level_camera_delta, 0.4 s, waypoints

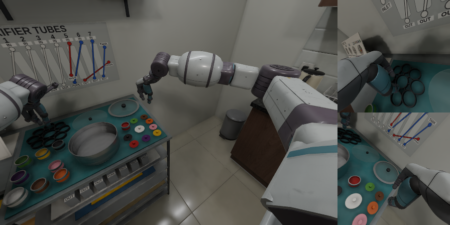R -135 418 655, -1 100 0, -75 0 66, 17, tips 21 31 154, 23 84 155, 8 54 93. L -650 461 496, 0 100 0, 98 0 -18, 14, tips 21 -33 153, 23 -82 155, 9 -54 93. Base. Camera 1420, 0 62 78, 100 0 0

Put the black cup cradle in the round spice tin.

R500499500500500500491t500506499i501493500m500500499 L488506504500502500504t500502500i500497500m500500500 B500501500
